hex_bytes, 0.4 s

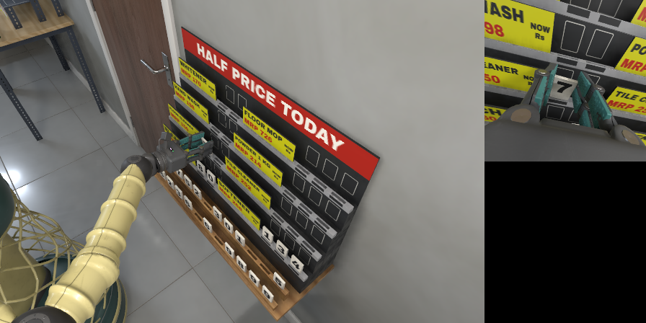R -131 753 751, 75 18 64, 64 6 -77, 39. Base. Camera 989, 0 74 67, 100 1 0

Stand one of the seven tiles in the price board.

7C780184A7DD6BC79EBB6800800800
